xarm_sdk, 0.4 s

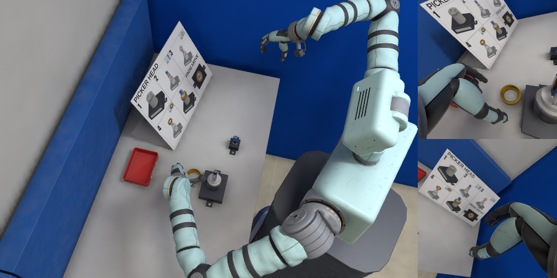R 405 -240 419, 0 0 -100, 100 1 0, 54, tips 12 6 105, 18 72 106, 4 73 105. L 468 169 113, -22 -33 -92, -90 42 6, 46, tips 12 1 105, 13 -80 105, 5 -36 62. Base. Camera 117 615 1397, 25 -42 -87, -83 -56 3
right.set_servo_cartesian([404.9, -239.9, 419.2, 179.9, -0.1, 90.5])
right.set_gripper_position(565)
right.move_thumb(12.4, 6.4, 104.6)
right.move_index(17.7, 72.5, 105.7)
right.move_middle(3.5, 72.6, 105.3)
left.set_servo_cartesian([467.9, 169.0, 112.8, 176.1, -22.7, -113.5])
left.set_gripper_position(487)
left.move_thumb(12.2, 0.6, 104.5)
left.move_index(12.6, -80.0, 105.3)
left.move_middle(5.0, -36.5, 62.5)
base.move(0.0, 0.0, 0.0)

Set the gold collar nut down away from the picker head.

right.set_servo_cartesian([404.8, -239.9, 419.2, 179.9, -0.1, 90.5])
right.set_gripper_position(569)
right.move_thumb(12.7, 6.3, 104.4)
right.move_index(17.7, 72.7, 105.7)
right.move_middle(3.5, 72.5, 105.3)
left.set_servo_cartesian([489.9, 147.5, 91.1, 179.1, -31.9, -127.6])
left.set_gripper_position(521)
left.move_thumb(12.2, 3.0, 104.0)
left.move_index(12.6, -81.6, 104.9)
left.move_middle(5.0, -36.5, 62.8)
